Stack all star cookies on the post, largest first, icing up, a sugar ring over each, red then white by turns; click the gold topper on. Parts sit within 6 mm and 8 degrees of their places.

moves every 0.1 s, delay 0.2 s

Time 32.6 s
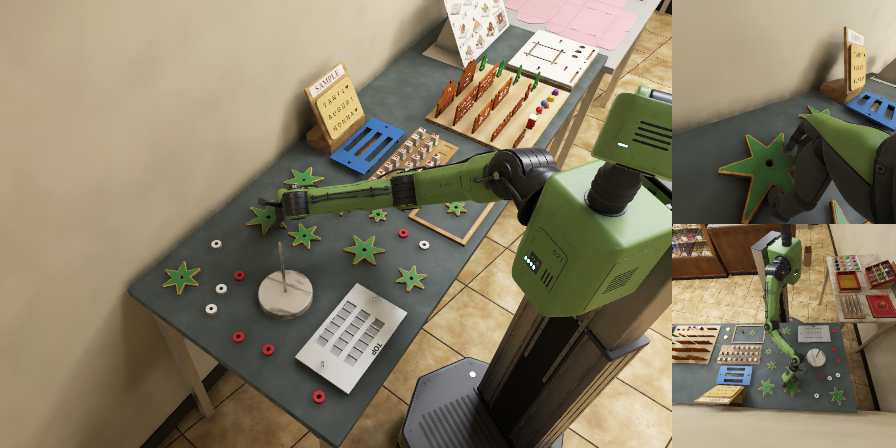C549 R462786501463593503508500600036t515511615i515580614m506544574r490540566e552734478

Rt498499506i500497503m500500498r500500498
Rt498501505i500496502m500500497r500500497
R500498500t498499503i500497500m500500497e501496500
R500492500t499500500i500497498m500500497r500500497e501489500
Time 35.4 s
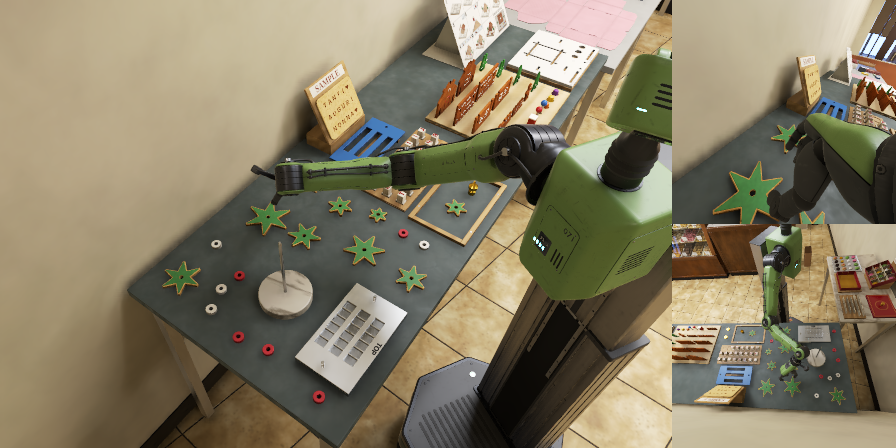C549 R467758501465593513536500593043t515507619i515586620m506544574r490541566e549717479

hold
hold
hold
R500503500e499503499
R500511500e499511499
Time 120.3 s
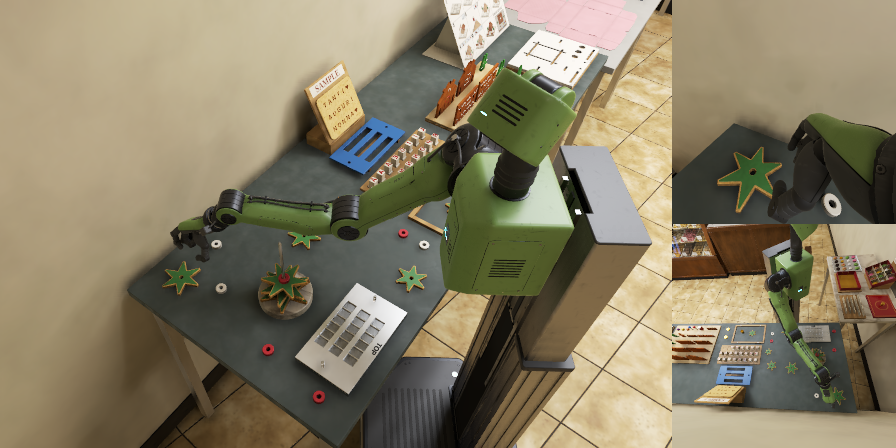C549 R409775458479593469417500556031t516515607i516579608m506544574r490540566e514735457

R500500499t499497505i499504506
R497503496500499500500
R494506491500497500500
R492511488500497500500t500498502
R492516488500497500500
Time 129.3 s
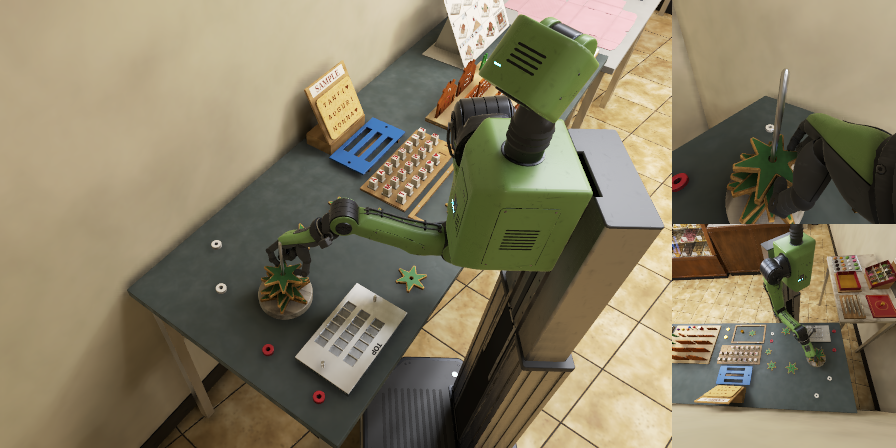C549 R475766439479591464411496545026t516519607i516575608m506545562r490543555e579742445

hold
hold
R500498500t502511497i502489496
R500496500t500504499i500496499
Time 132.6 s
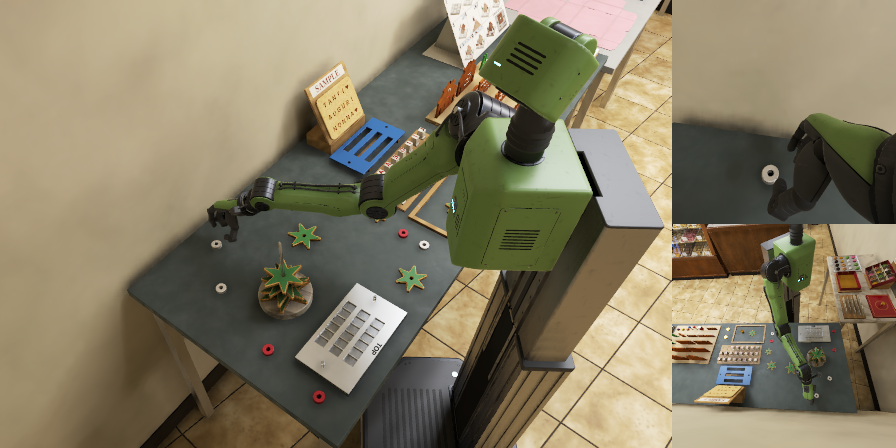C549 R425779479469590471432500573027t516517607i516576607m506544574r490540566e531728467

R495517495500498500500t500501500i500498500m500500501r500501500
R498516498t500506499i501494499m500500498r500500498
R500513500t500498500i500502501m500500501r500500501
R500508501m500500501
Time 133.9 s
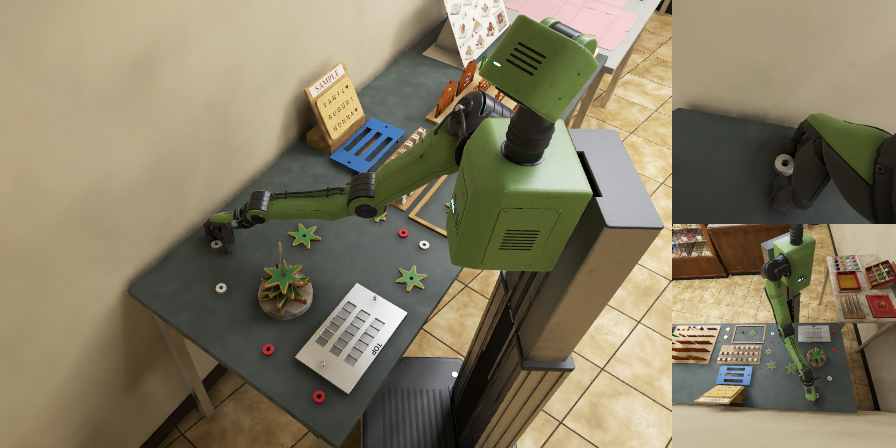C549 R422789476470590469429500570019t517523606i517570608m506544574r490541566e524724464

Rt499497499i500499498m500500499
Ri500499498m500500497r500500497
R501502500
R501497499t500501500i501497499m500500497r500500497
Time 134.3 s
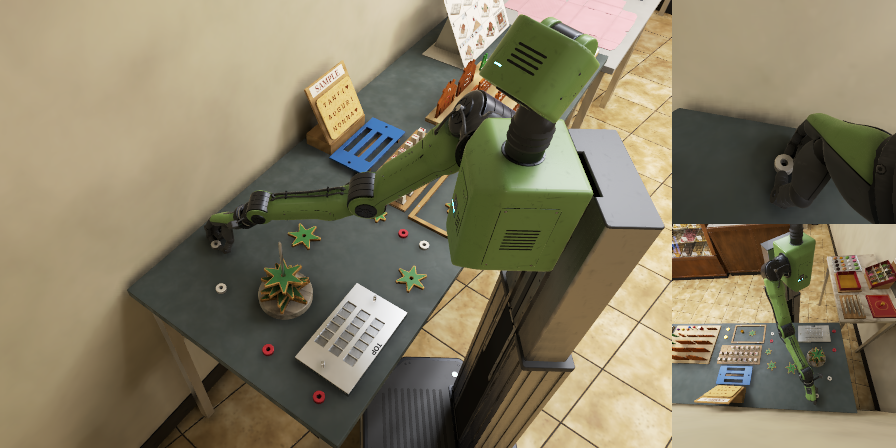C549 R422789476470590470429500570014t517526606i517565608m506544574r490541566e524724464

R501491499i500497500m500500497r500500497
R501482499501500500500t500503500m500500497
R504475497501499500500
R509470492
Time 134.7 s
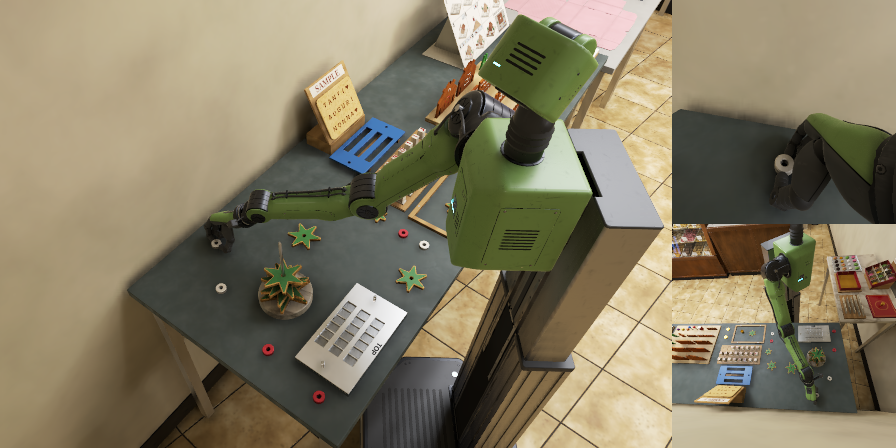C549 R422787476470590470429500570014t517525606i518564608m506544570r490541562e525724464

R514467488501498500500
R517463485501498500500
R520462482501497500500
R522461479501497500500
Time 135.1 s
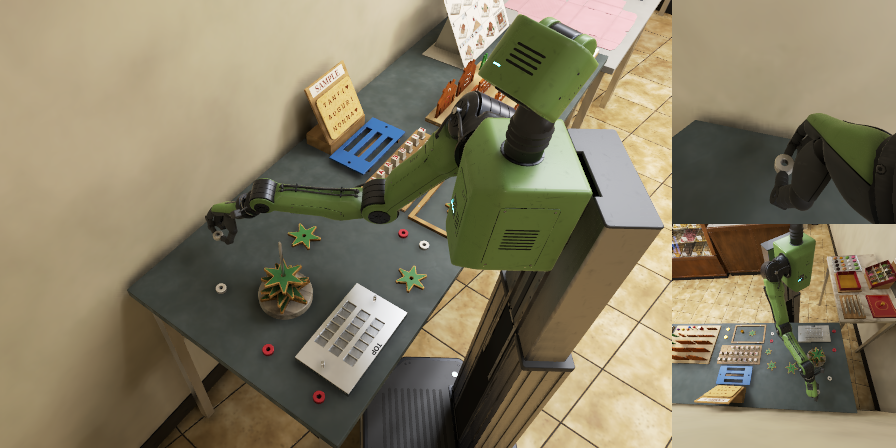C549 R427773472471591471427499568013t517526606i517564608m506544568r490541561e532729464

R523460478500496500500
R524459478500496500500
R524459477500496500500
R524461477500495500500
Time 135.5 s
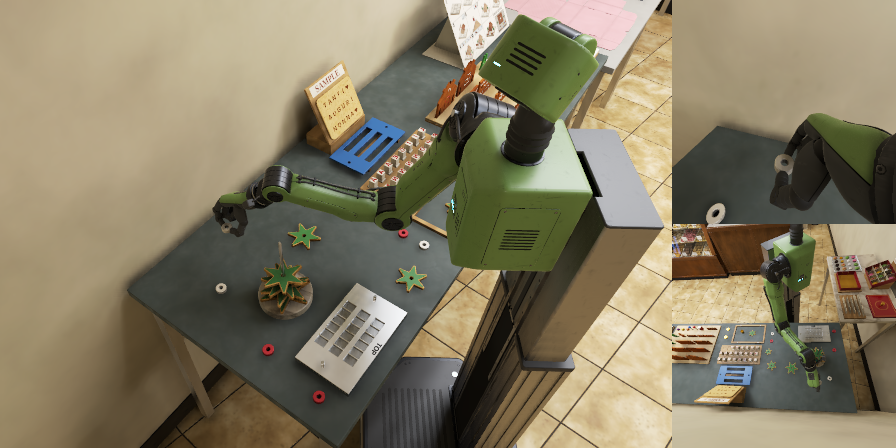C549 R437756465472591470424498565013t517526606i517564608m506544568r490541561e540734463

R525462477500494500500
R526463476500494500500
R528464474500493500500
R530468472499492500500
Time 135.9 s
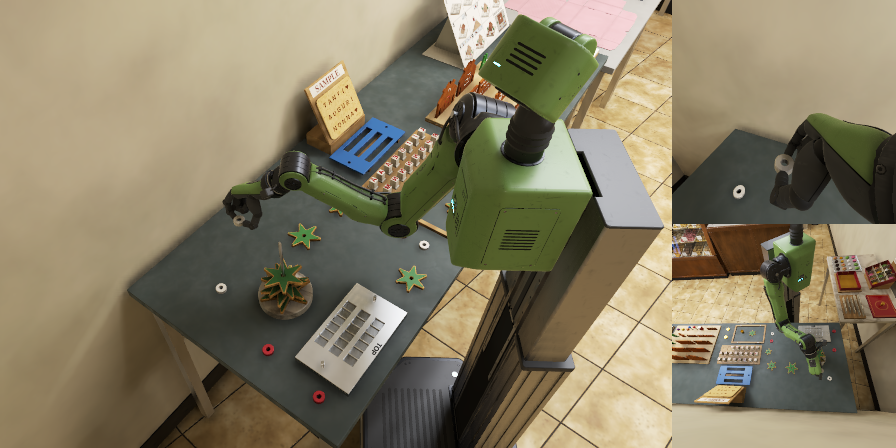C549 R448739456473591469420497560013t517526606i517564608m506544568r490541561e544736459

R532475471499492500500
R532487471498491499500
R530498473498491499500
R524505478499492498500
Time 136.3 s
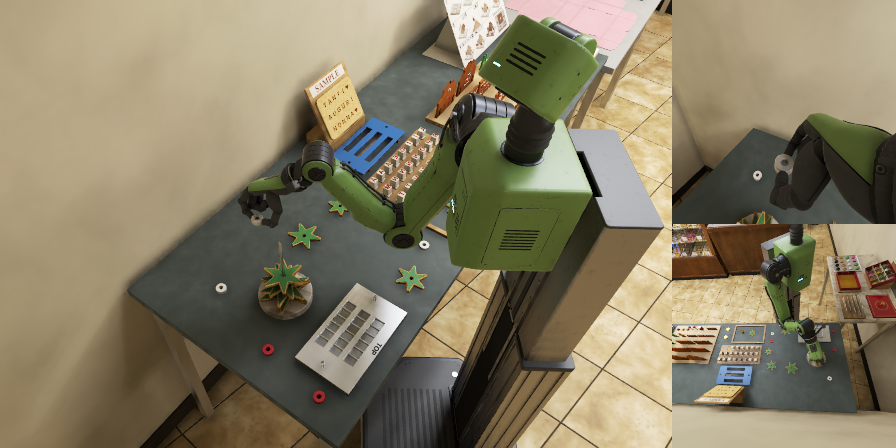C549 R462727445476591465414497551013t517526606i517564608m506544568r490541561e545737452

R518507483499494498500
R511506488499496499500
R507504493499498499500
R503502496
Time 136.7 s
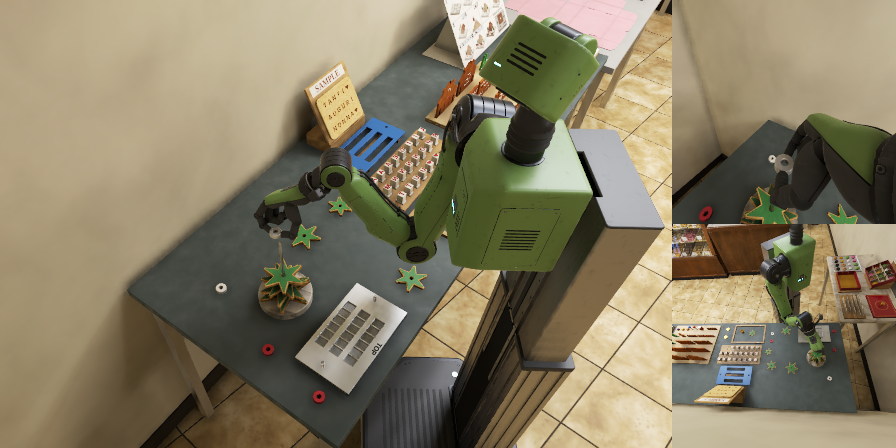C549 R472729436482591462409500542013t517526606i517564608m506544568r490541561e552739443

hold
hold
hold
R500502500
R499504500
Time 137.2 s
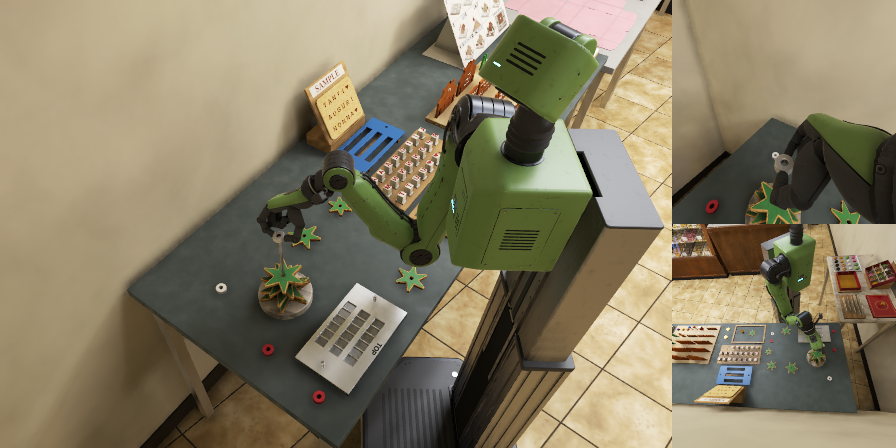C549 R473729435483590461409500540013t517526606i517564608m506544568r490541561e554739441

R499505500
R500507500
R500509500
R500510500
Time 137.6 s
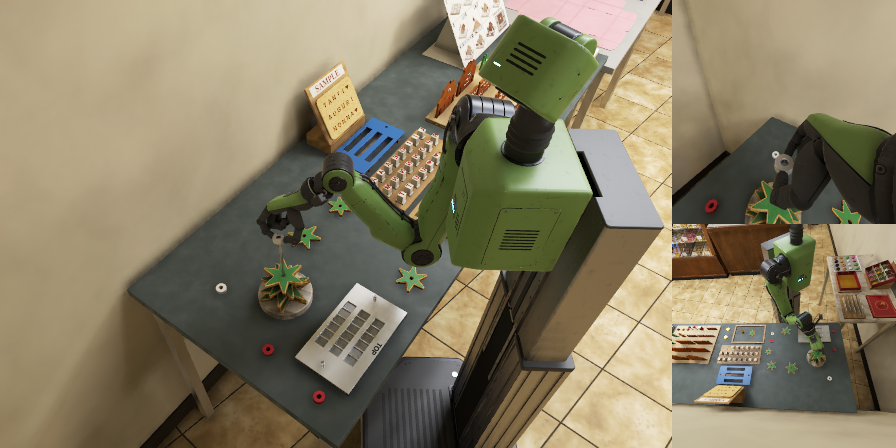C549 R473731435483590461409501541013t517526606i517564608m506544568r490541561e555740441

R500512500
R501515500
R500521500500501501500
R500528500
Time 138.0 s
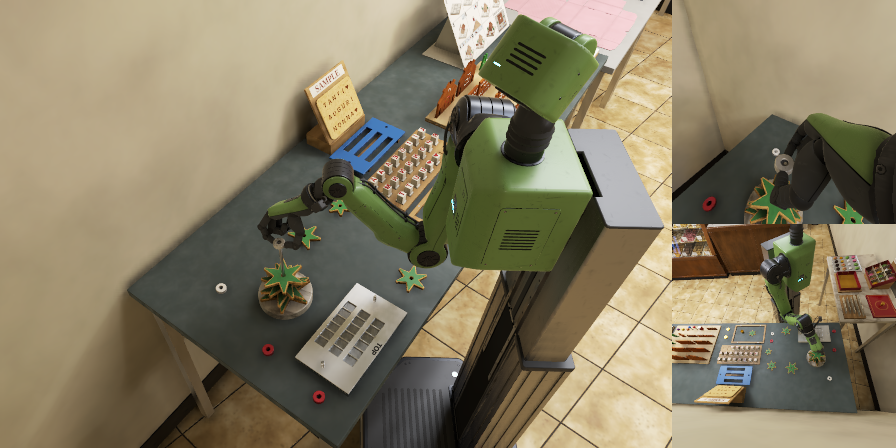C549 R473736435483591461409500541013t517526606i517564608m506544568r490541561e559741441

R500537500500501500500
R500542500500501500500
R500539500500501500500
R500532501500501500500
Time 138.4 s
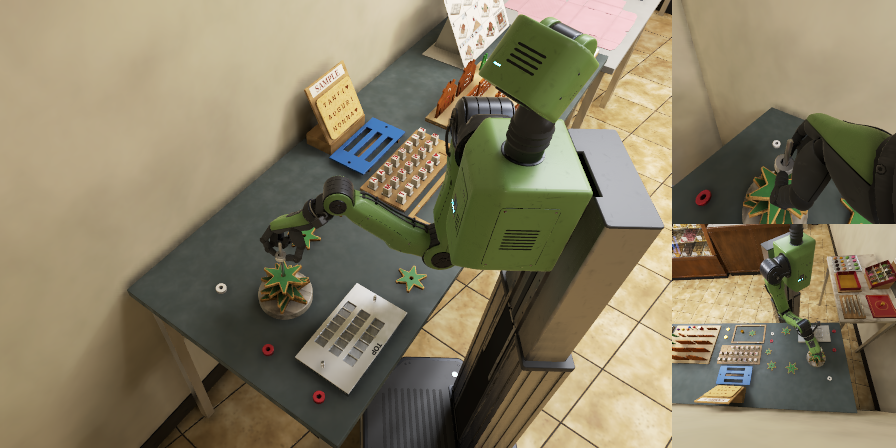C549 R473750435482591461409500542013t517526606i517564608m506544568r490541561e567742441

R500524501500501500500t501500500
R500517500
R500511500
R500507500
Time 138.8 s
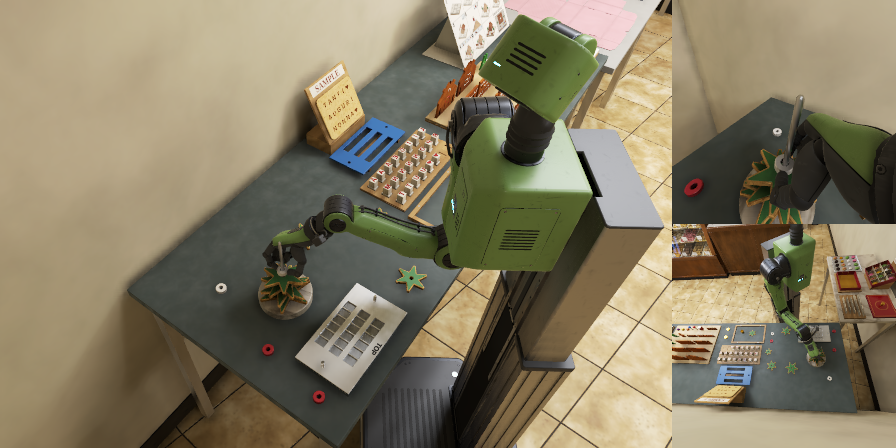C549 R473762435482591462410500543013t517526606i517564608m506544568r490541561e574742441

hold
hold
hold
Ri500499499
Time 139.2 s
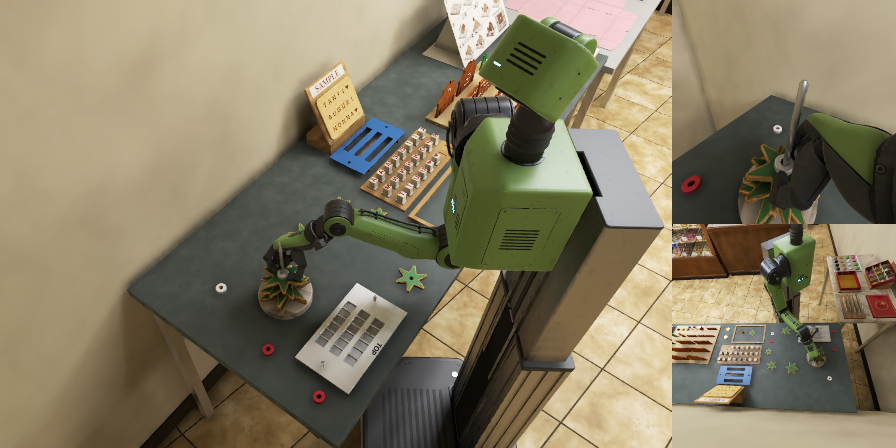C549 R473765435482591462410500543014t518525607i517564608m506544568r490541561e575742441

R500499501i500499500
Rt500498500i500502500
Rt500497500i500503500
Rt499495500i499504500
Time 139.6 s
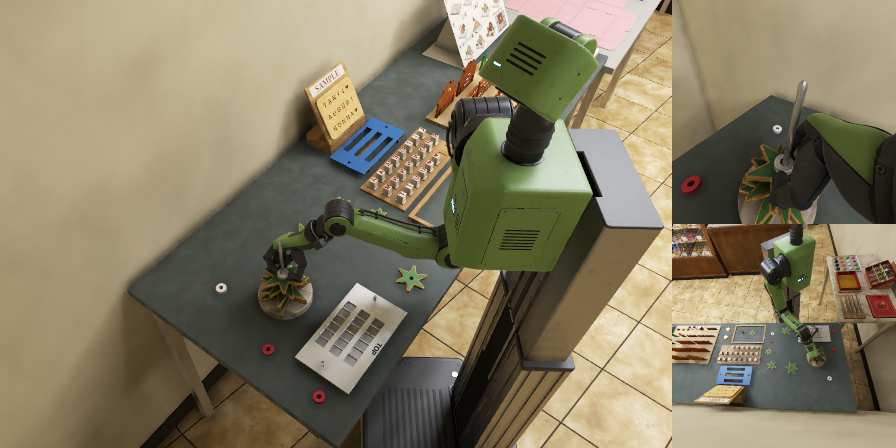C549 R473765435482591462410500543014t518525607i517565608m506544568r490541561e575742441

Rt499495500i499507500m500500502r500500501
Rt499499500m500500504r500500503
R500497500i500503499m500500504r500500504e501497500
R500490500m500500503r500500504e501490500
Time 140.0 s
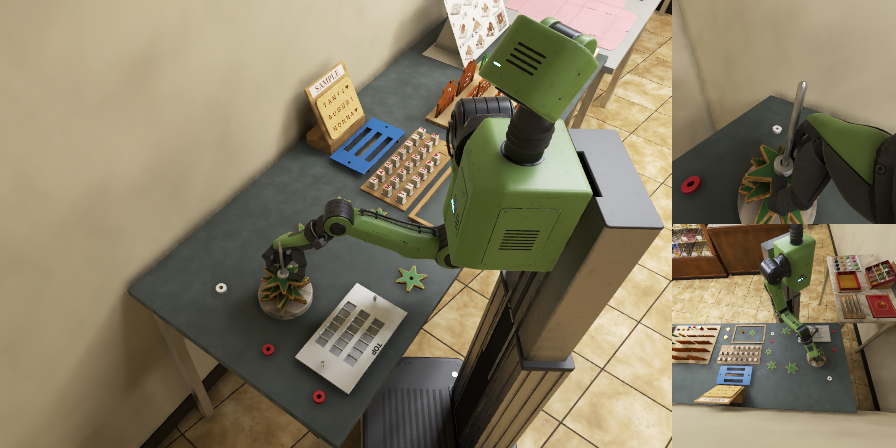C549 R473765435482591462410500543022t517520607i517571608m506544569r490541561e575742442

R500482499m500500502e500482500
R500477499e500478500
R500475500m500500501e499478500
R500476500e500479500
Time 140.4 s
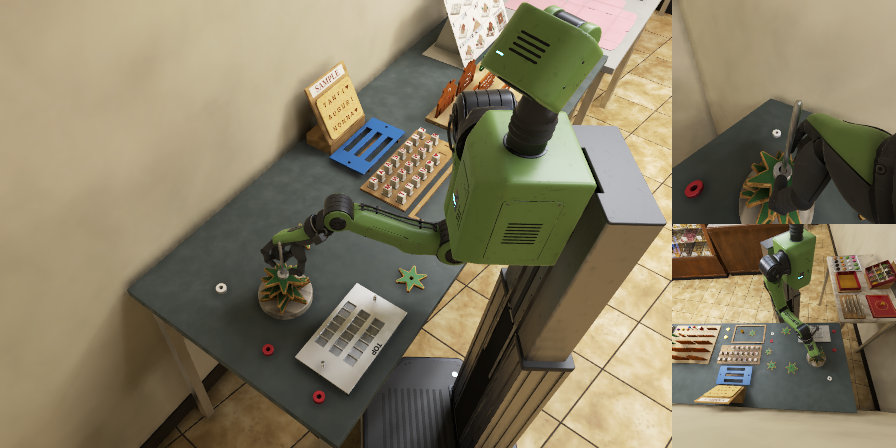C549 R473759435482591462410500543022t517521607i517572607m506543573r490541566e575738441

R500481500e501479500
R500490500e502484500
hold
hold
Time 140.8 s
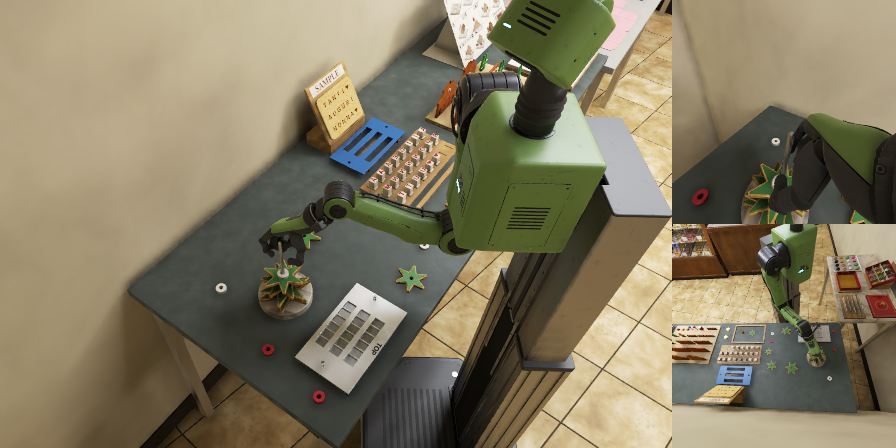C549 R473750435482591462410500543021t517522607i517572607m506543574r490541566e575729441

hold
hold
R500498500t500499500i500501500
R501490502499501501500t499493501i499506501
R504483507499503502500i499506501
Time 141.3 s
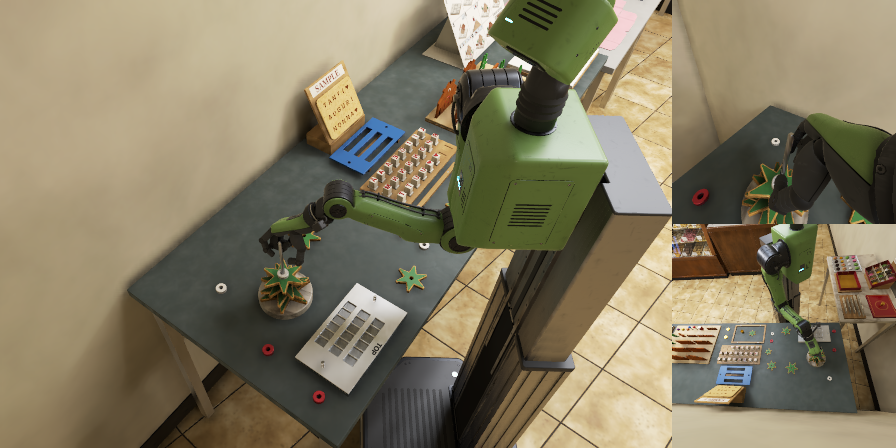C549 R473750435482591462410500543021t517522606i517572607m506543574r490541566e575727442

R510485520500506502500t499495501
R515493533501509501500
R517506541501511500500
R515518544501512500500
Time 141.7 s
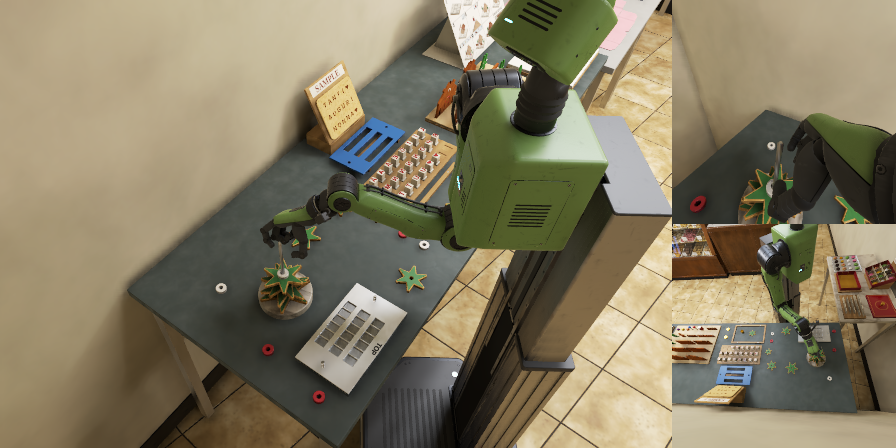C549 R475745439478590462412498548031t516515608i516578608m506543574r490541566e577727445

R513526544500511500500
R511529544500511500500
R511530544500510500500
R511530543500509500500
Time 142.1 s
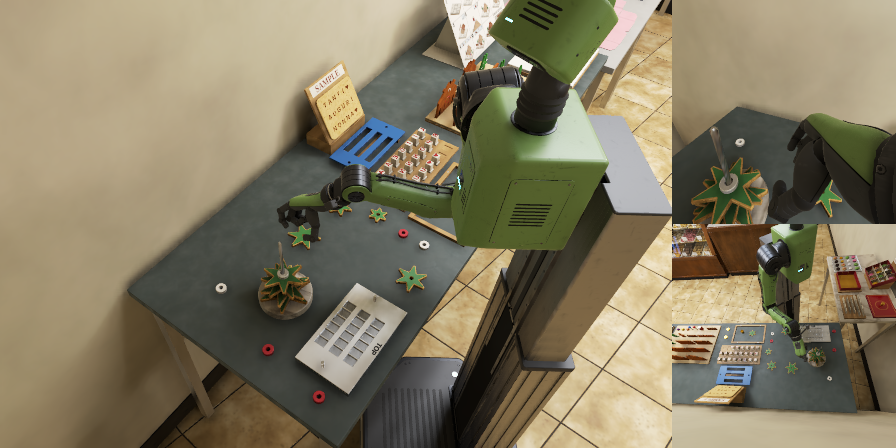C549 R481751457472590467421498562031t516515608i516578608m506543574r490541566e587726463

R510530542500508499500
R509528539500507499500
R507523533500506499500
R506519528500505499500
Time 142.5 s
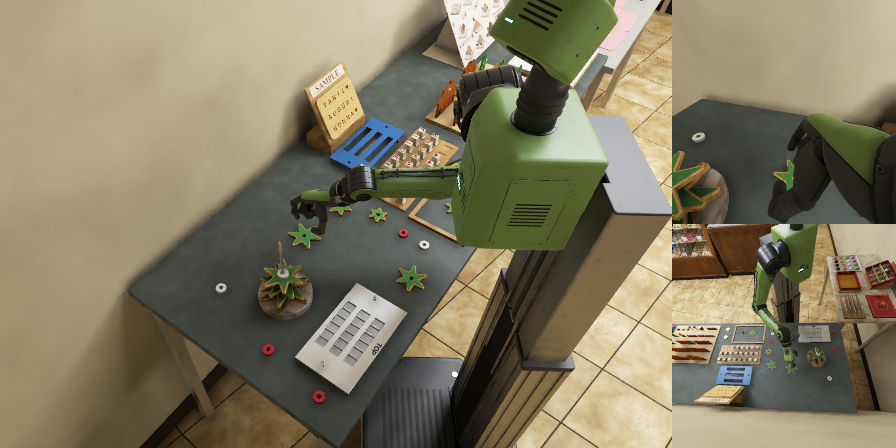C549 R486764475468590471430499572031t516515608i516578608m506543574r490541566e592720479

R504513520500504500500
R503508514500503500500
R501504507
hold
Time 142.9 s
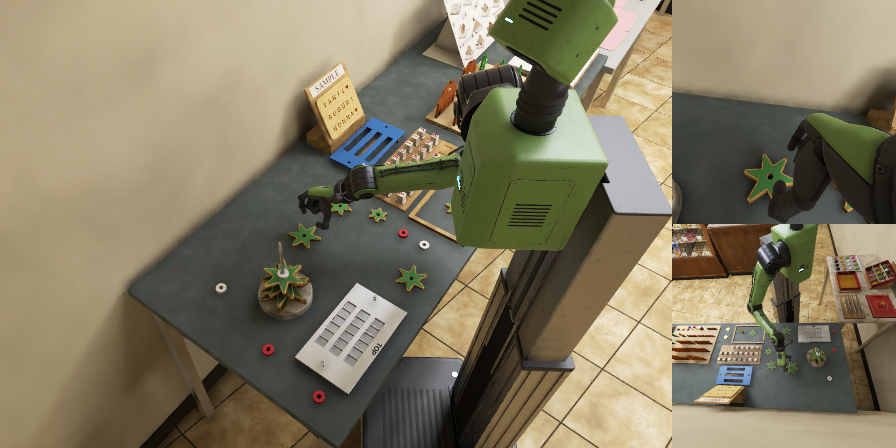C549 R488773487467590473436500577031t516515608i516578608m506543574r490541566e593717486

R499499500
hold
hold
hold
R496502496500499500500t499495508i499509512
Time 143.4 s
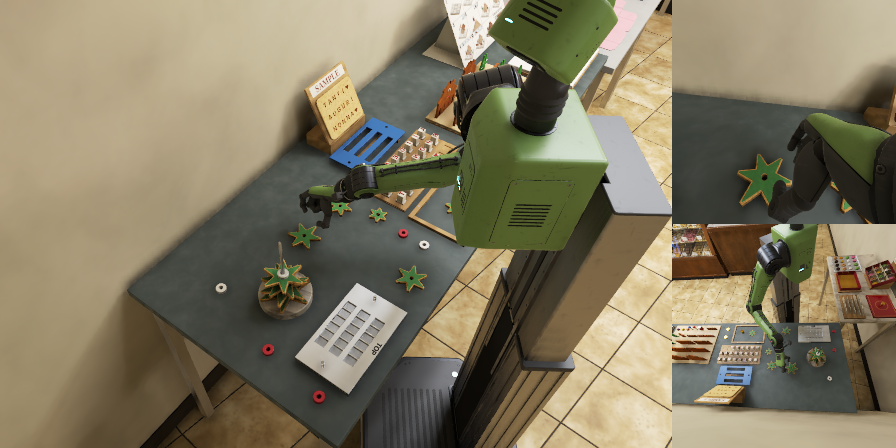C549 R488774489467590473437500577031t516515608i516578608m506543574r490541566e593717486

R491506492t499492512i499507512
R489513490500498500500i500505509
R490518490500497500500i500502503
R494519494
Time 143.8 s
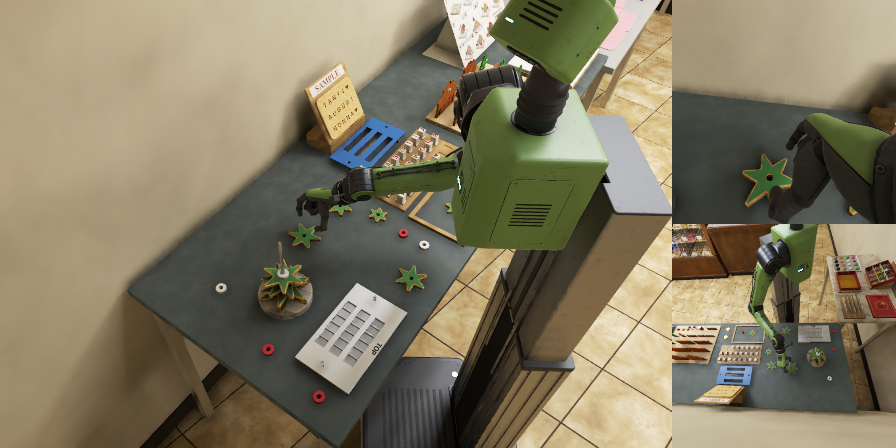C549 R486776487467590472436500577041t515509617i515586620m506543574r490541566e592718484

R497516498500498500500t500499501
R500512500
R500508501
hold
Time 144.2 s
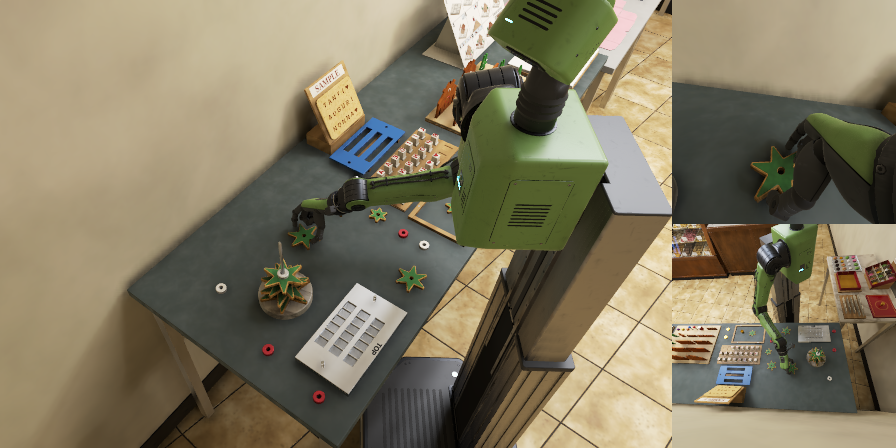C549 R484783485468590471433500574044t515507620i515588622m506543574r490541566e588721479

hold
hold
hold
R499508498500499500500t501504495i501491488
R497515497t501512486i501488486
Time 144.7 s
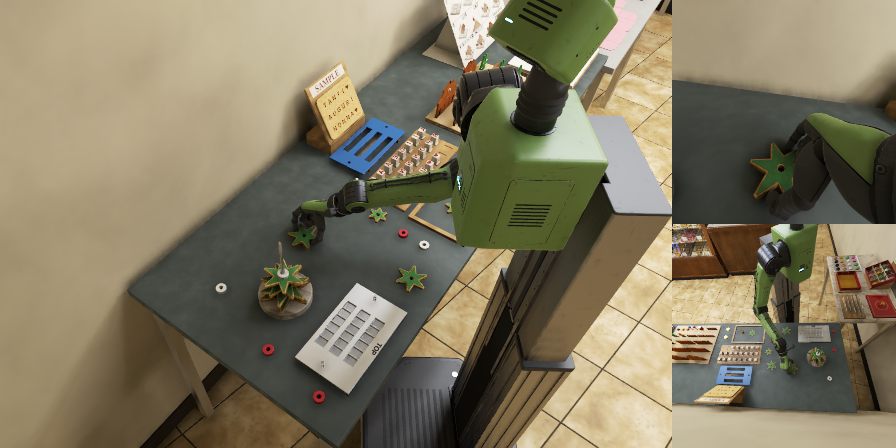C549 R484785485468590471433500574044t515506621i515588622m506543574r490541566e587721478

R498514498500499499500t500512487i501490488
Rt498510491i500495497
R498504504t497498503i500499501
Rt498499504i500496500m500500499r500500499
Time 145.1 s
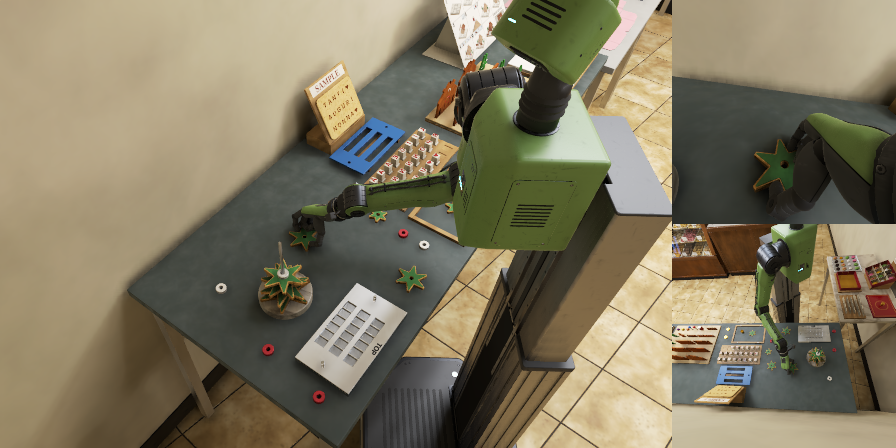C549 R483788483468590471432500573031t518515610i516579609m506543574r490541566e586722476

R502502501t499503504i501493499m500500497r500500497
R501498500
R500490500501500500500m500500497r500500497
R499477498502499501500t499504500m500500497r500500497
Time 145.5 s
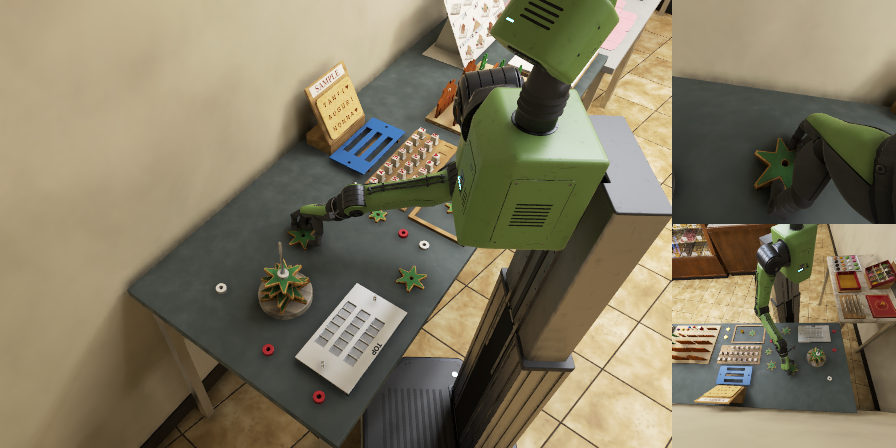C549 R483788484468590471432500573030t518516611i516579609m506544573r490541565e585722476

R499466493502498501500t500506498i501495498m500500497
R498458484502498501500m500500497r500500497
R496454478501497500500
R495453474501496500500t501506499m500500497r500501497
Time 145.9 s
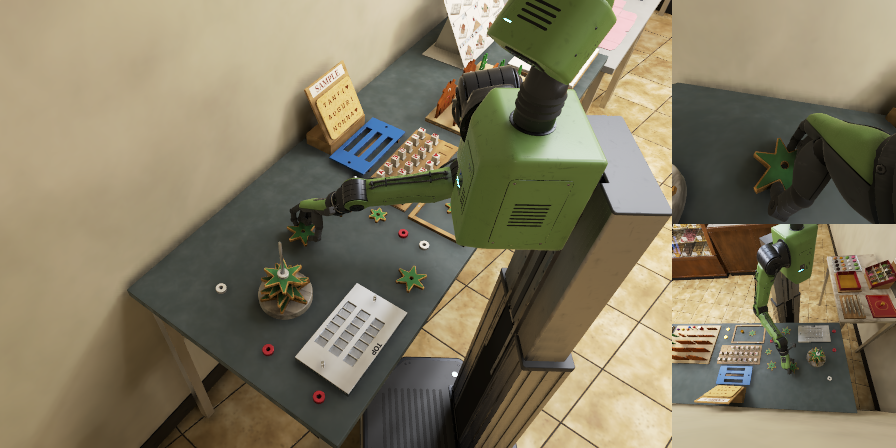C549 R482779482468591472431498572031t516514612i516577609m506544569r490541561e588721478

R494453472501496499500
R494454472501496499500m500500497r500501498
R494454471501495499500
R494456469500494500500m500501498r500501499
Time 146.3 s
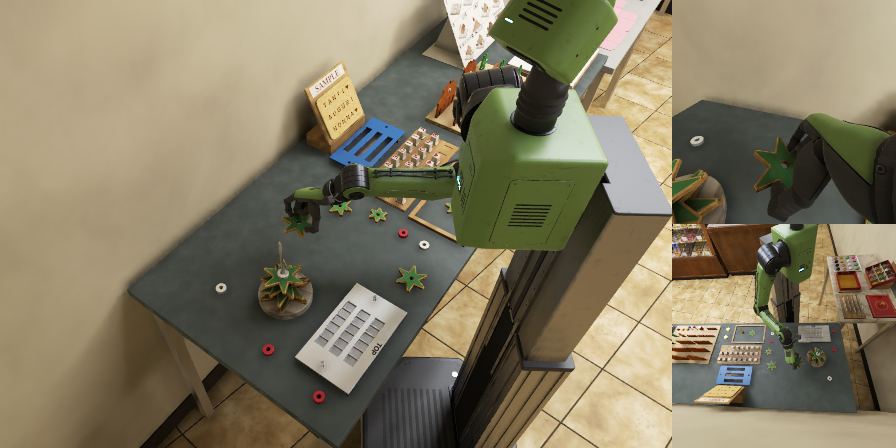C549 R481759472470591472428497569031t517514612i516577609m506544566r490542558e587722476

R493457468500493500500
R493459465499492500500
R493464462499490500500
R492475460498488500500
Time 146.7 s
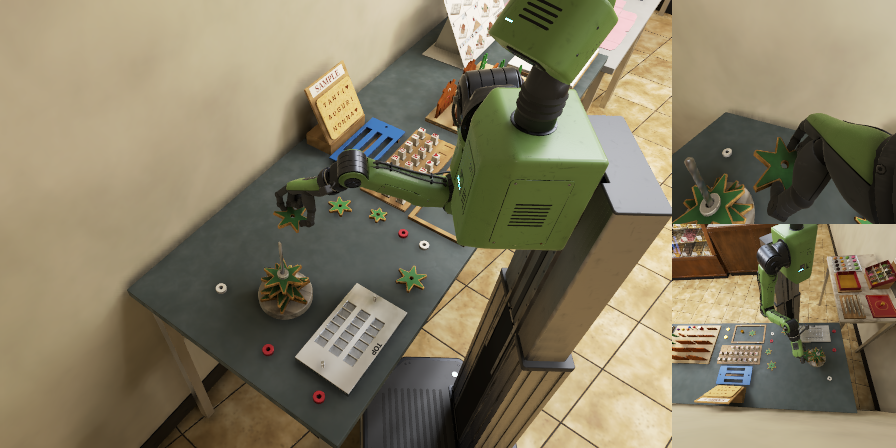C549 R478739460473592471422496563031t517514612i516577609m506544563r490543556e579726467

R491487460498488499500
R493497466498490499500
R494502473498492499500
R497503482498495499500
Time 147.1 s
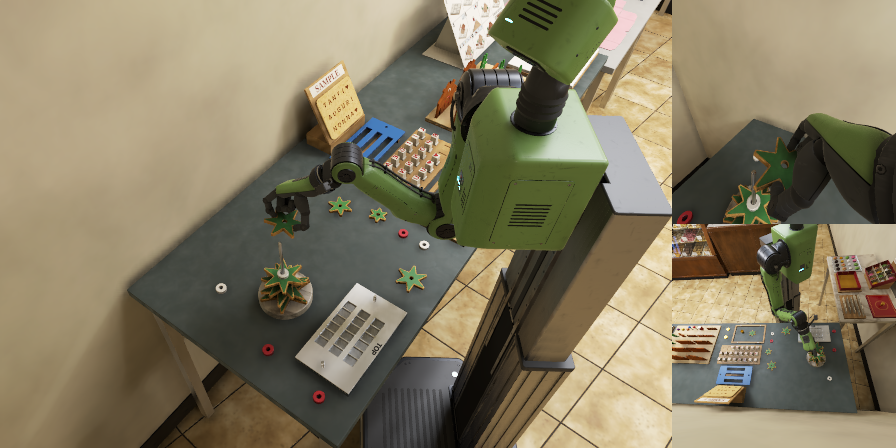C549 R475728443478591465413498549031t517514612i516577609m506545563r490543556e568727449

R498502489499497500500t502506499i500496499
R499501495
hold
hold
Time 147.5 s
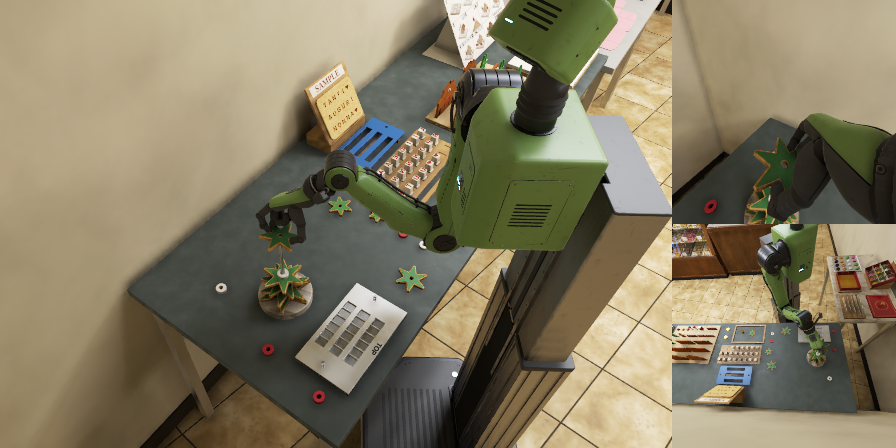C549 R474729435482591461409500541031t517514612i516577609m506545563r490543556e566727441

R500500500500500500500
hold
R499501501500500498500
R498503502500501497500
R499505502
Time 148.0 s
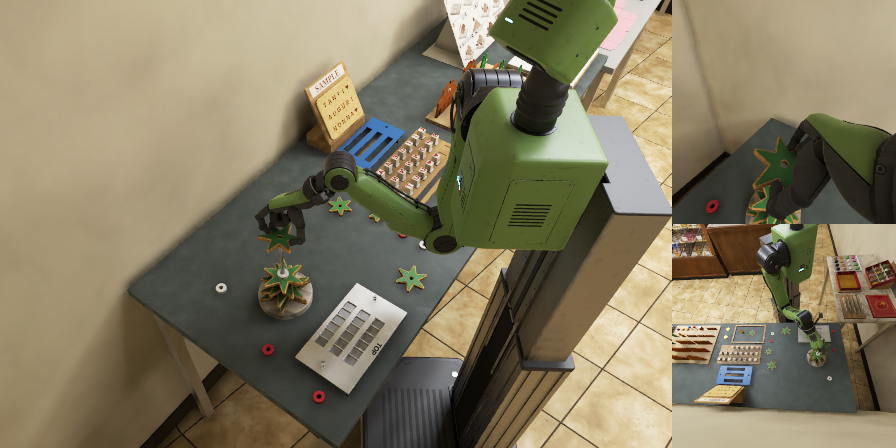C549 R474729434483591461409500541031t518515611i516577609m506545563r490543556e566727440

R500506500
R500508500
R500509500
R500511500
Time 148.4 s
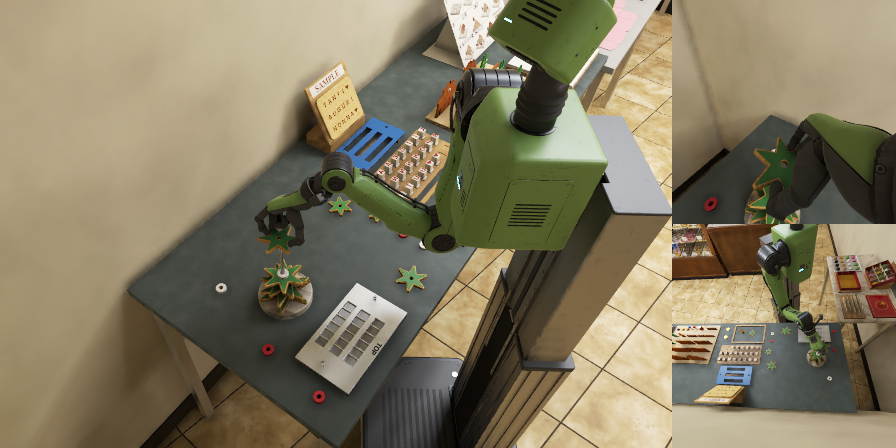C549 R473731435485591461409502542031t518515611i516577609m506545563r490543556e566727441

R500514500500501500500
R500520500
R500526500500501500500
R500533500
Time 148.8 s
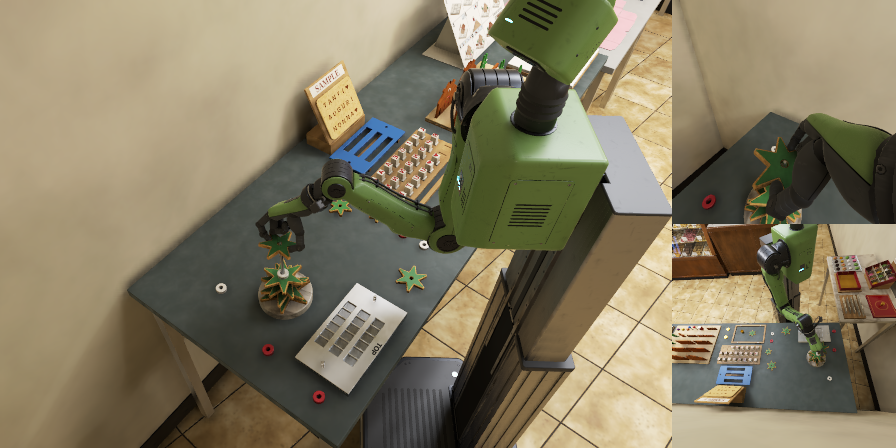C549 R473737435484591461409503542031t518515611i516577609m506545563r490543556e568727441

R501538500500501500500
R500535500
R500530500500501500500
R500522501
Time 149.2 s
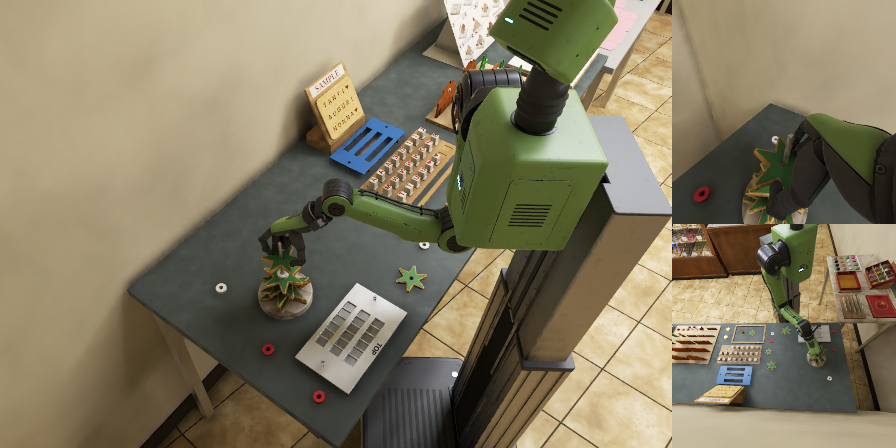C549 R474752435484591461410503543031t518515611i516577609m506545563r490543556e574727442

R500516501
R500510500
R500506500
hold
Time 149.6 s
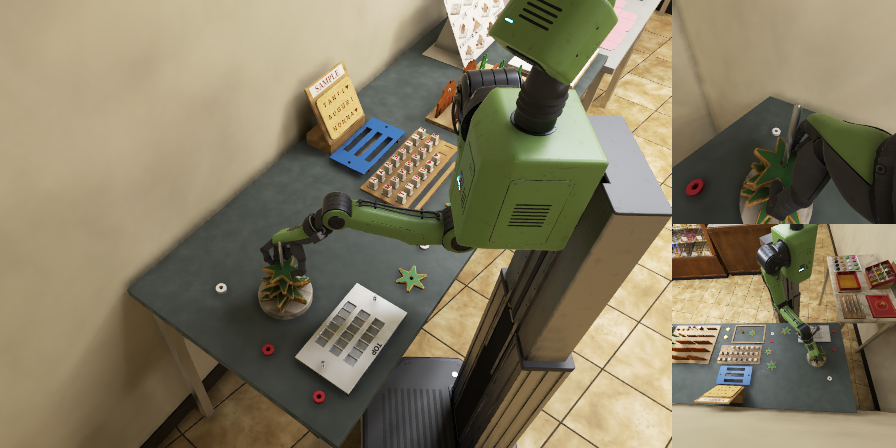C549 R473760435484591462410503544031t518515611i516577609m506545563r490543556e577727442

hold
hold
R500497500t500503499i500498499
R500494500t499500500i500499500
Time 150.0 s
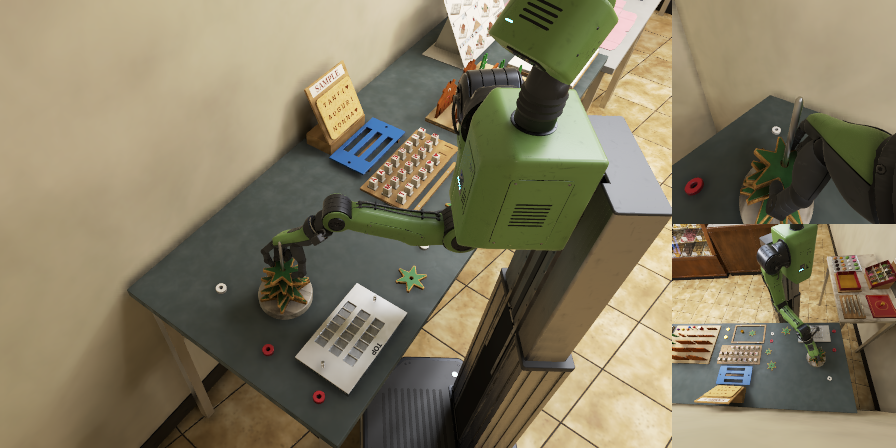C549 R473761435484591462410503544031t519515611i516577609m506545563r490543556e577727442

R500493501501499501500t500498503i500501503
R501492502502498501500t500498504i499503505
R503490506505496499500t500497505i499504506
R505487512508494498500t500498504
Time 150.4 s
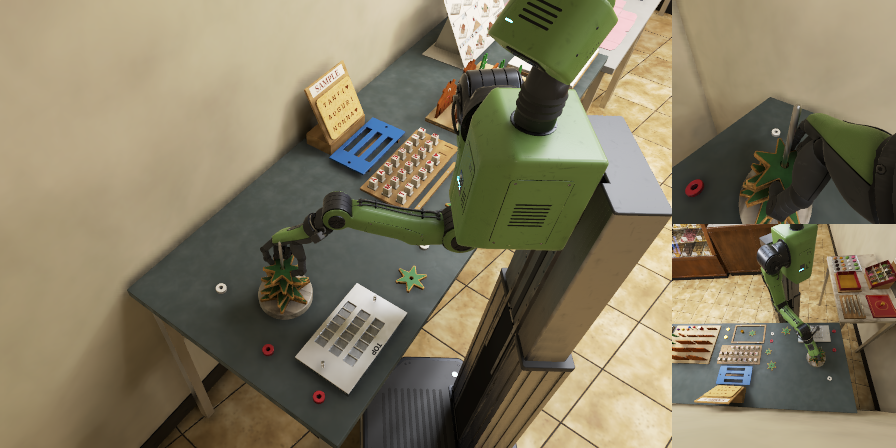C549 R473759435483591462410502543033t518513613i516578610m506545563r490543556e577727442

R504486517510492496500i500502504m500500502r500499501
R500486518511491494500t498499500i500502502m500499506r500499505
R490485514512489492500i500502501m500498507r500498506
R481484509511487491500t497499498m500499507r500498506
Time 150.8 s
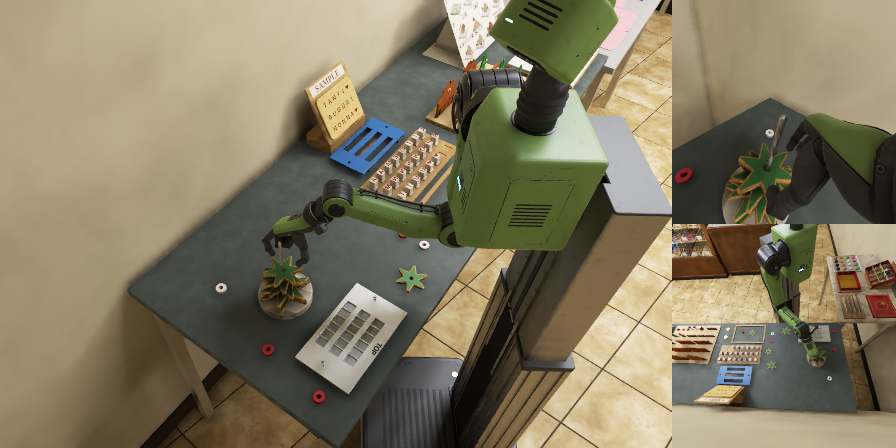C549 R475754441491596473406501535038t518511618i515582616m506544564r490542557e575727446

R478485505509487489500t498499499i500501500m500500505r500499505
R479486503508488488500m500501504
R481487502506488487500r500500502
R483489501505488487500r500500501
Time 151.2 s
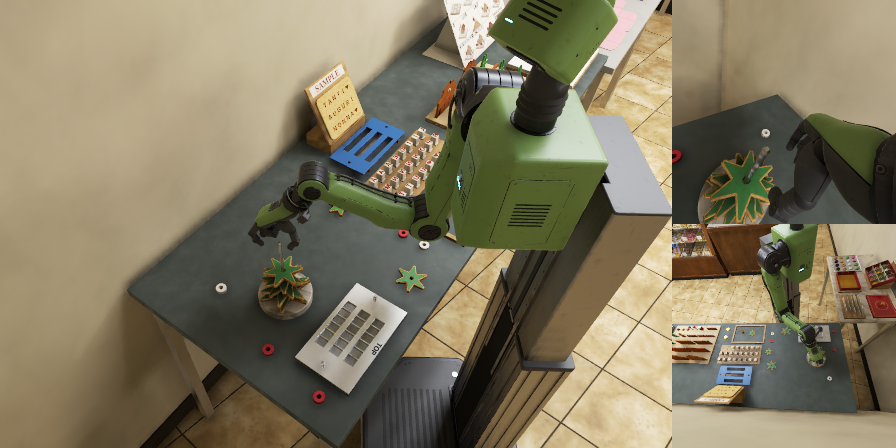C549 R468748445508599488402510518039t515510616i515584617m506543572r490540564e559726449

R484490500505487487500
R484491500504487486500
R484491500503487486500
R484491500503487487500
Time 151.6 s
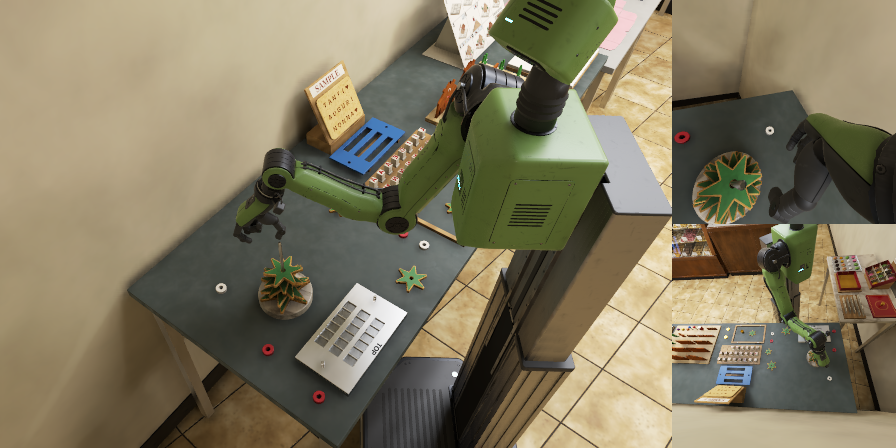C549 R462743446529596499404529501039t515509616i515584617m506544574r490540566e540720449

R484491499502486488500
R484490499502486489500
R483490499501485490500
R482489499501484491500
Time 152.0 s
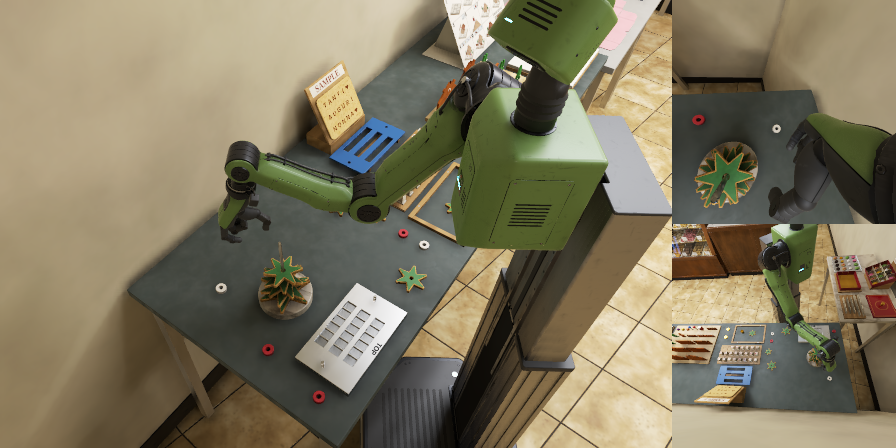C549 R456739446546588510413547483039t515509616i515584617m506544574r490540566e523710448

R481488498500483492500
R481486498500482494500
R482485498500482496500
R482484497499482498500
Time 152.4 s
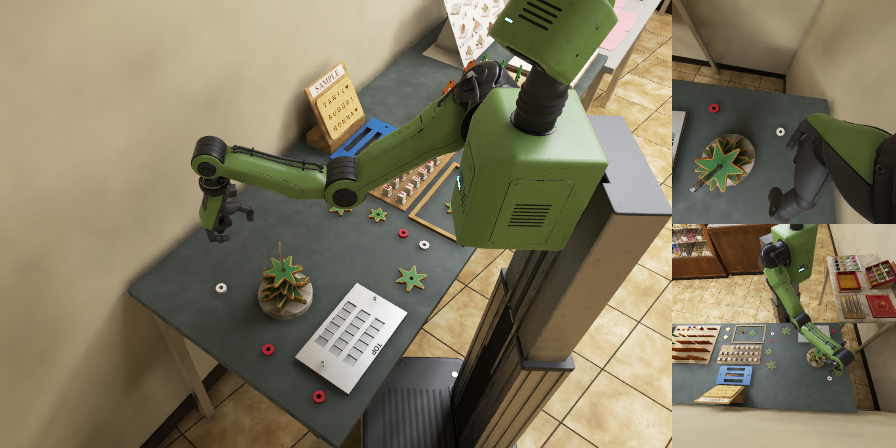C549 R448733446554581524427559464039t515509616i515584617m506544574r490540566e510697448

R482483496499482499500
R483481495499481499500
R487479493499481499500
R493479490499482498500
